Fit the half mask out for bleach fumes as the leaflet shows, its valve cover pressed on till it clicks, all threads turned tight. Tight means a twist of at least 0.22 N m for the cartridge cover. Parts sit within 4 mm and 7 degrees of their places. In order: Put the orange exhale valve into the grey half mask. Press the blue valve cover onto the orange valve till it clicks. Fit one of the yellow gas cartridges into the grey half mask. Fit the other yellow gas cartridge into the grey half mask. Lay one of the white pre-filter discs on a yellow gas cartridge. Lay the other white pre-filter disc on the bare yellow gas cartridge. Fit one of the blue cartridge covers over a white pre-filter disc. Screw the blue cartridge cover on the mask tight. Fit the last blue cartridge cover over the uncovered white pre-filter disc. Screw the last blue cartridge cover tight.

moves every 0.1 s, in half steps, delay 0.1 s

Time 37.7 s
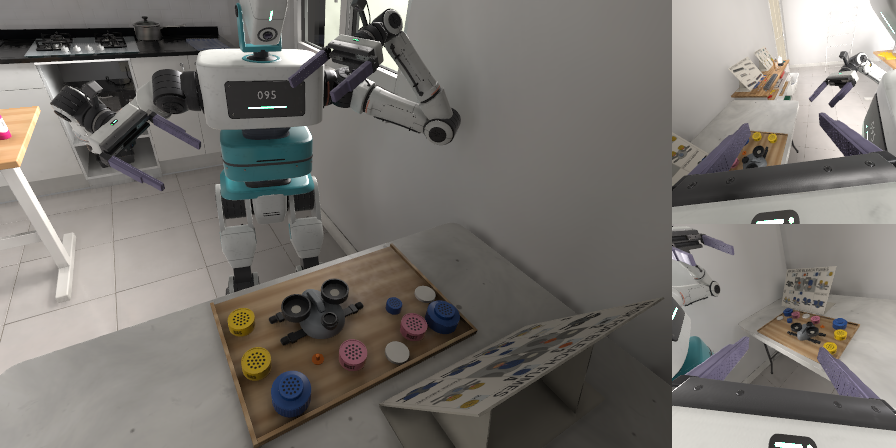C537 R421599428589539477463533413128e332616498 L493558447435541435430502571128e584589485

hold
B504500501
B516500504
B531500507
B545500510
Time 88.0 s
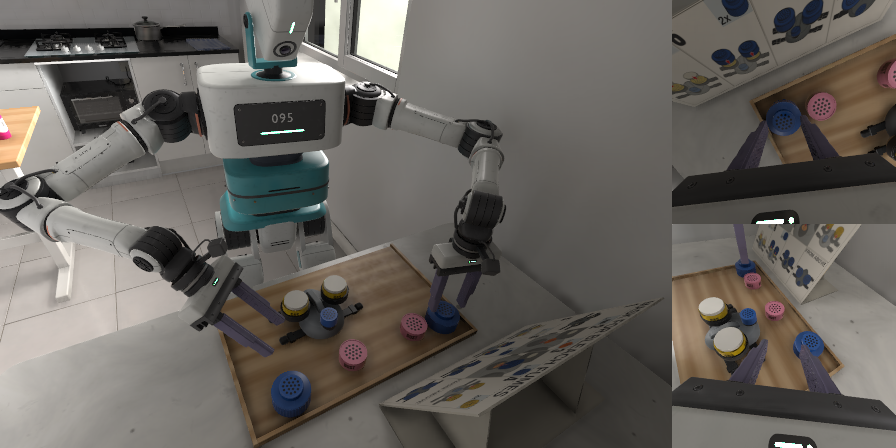C537 R482647350571569488483500402060e365600387 L575655379500600500402500479060e597585450

L500520500
L500524500
L500522500
L501514498
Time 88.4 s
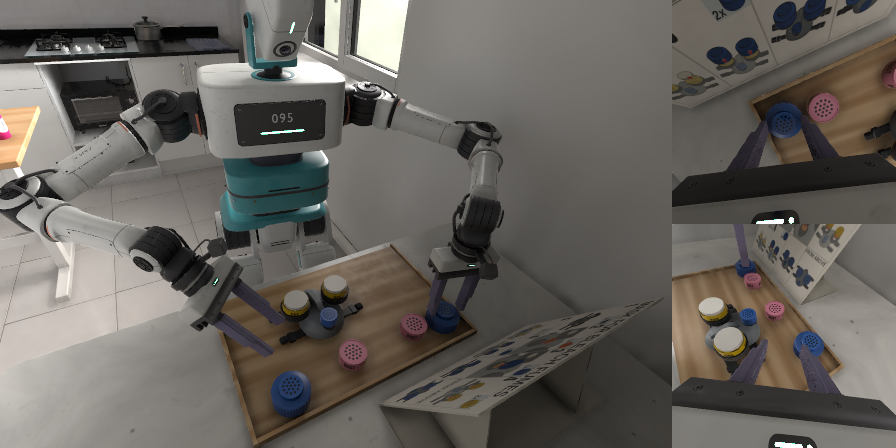C537 R482647350571569488483500402060e365600387 L575658379500600500402500479060e597586450

hold
L500500500
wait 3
L500500500500500500460
L500500500500500500460
L500500500500500500460
hold
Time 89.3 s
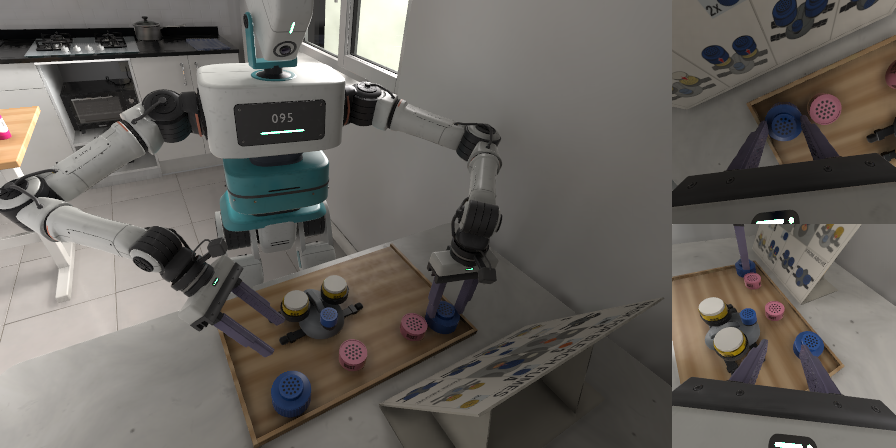C537 R482647350571569488483500402060e365600387 L575660378500600500402500479060e597587450

hold
L500500500500500500460
L500500500500500500490
L500500500500500500490
L500494500500500500490
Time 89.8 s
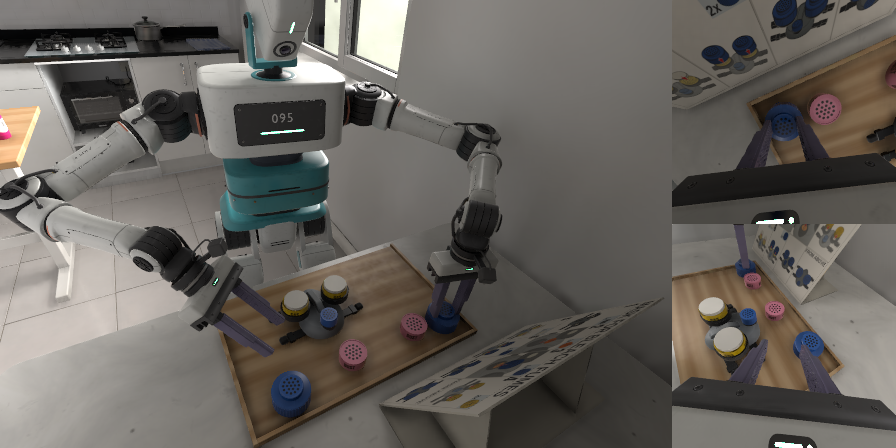C537 R482647350571569488483500402060e365600387 L575660378500600500402500479044e597587450

L500482500
L500460500
L497436501500498500500
L485420503500490500500
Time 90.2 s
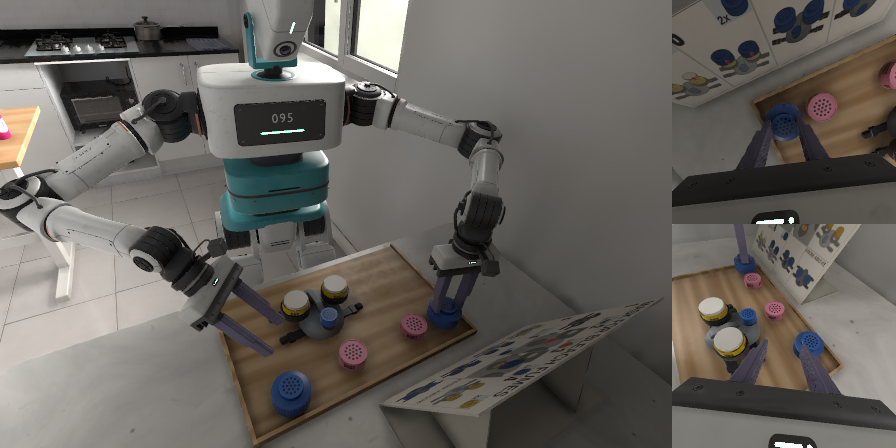C537 R482647350571569488483500402060e365600387 L575654379500600500402500479044e597585450

L466414505500478500500
L446426508502466501500
L426450511502454501500
L417474513500448500500e487486473
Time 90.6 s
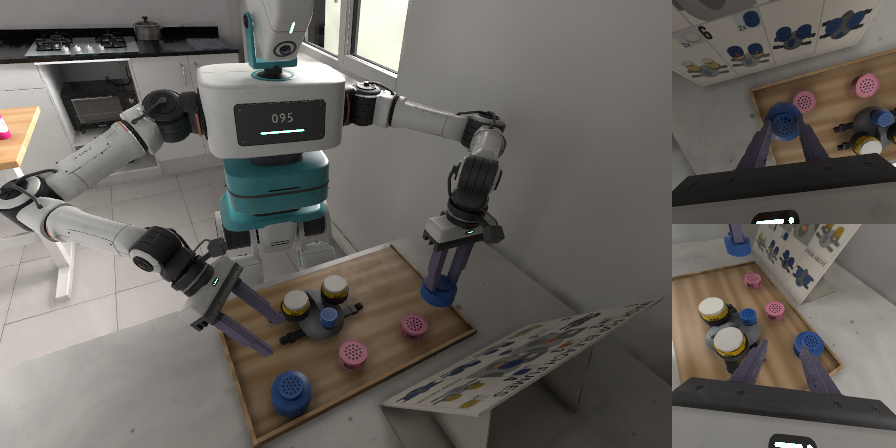C537 R482647350571569488483500402060e365600387 L566637380500600500408500460044e597579449

L414490514500444500500e484490469
L414500514502444501500
L414502514501444503500
R500498500 L414500514499444502500
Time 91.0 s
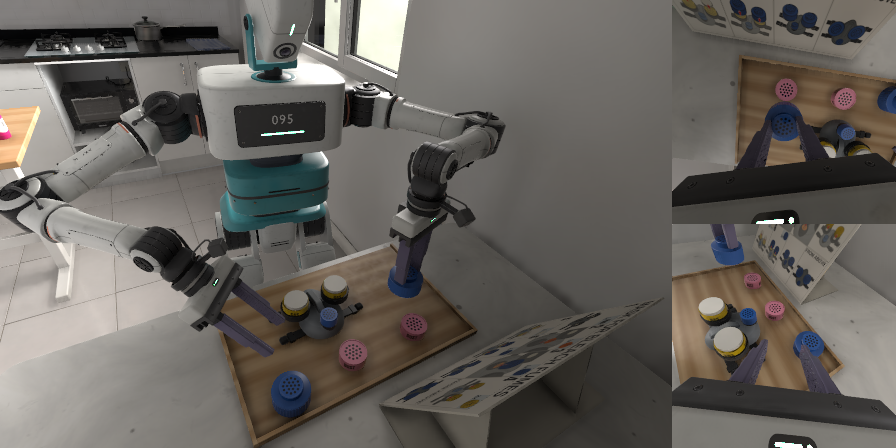C537 R482647350571569488483500402060e365601386 L547635383500600500433500426044e594578442

L414500514500444500500
L414502514502442501500
L414502514502442501500
L417500516500446500500
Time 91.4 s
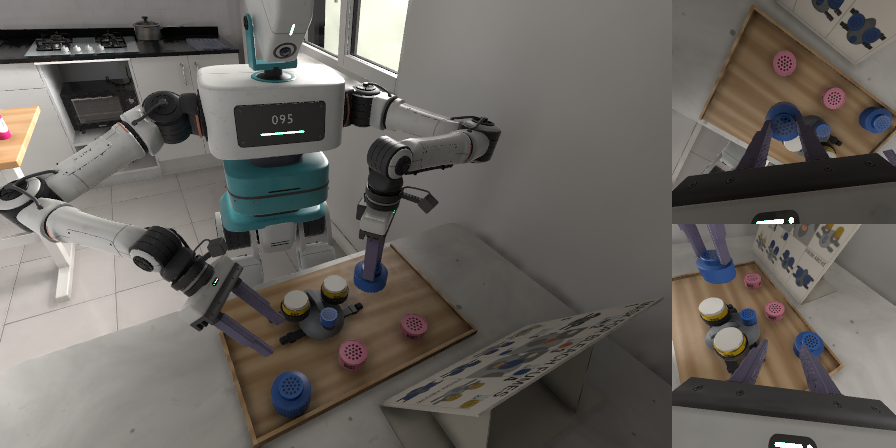C537 R482647350571569488483500402060e365601386 L528635386500600500470500405044e588578433

L421500513500448500500
L436504510499458502500
L459514506499472502500
L480518503499486502500
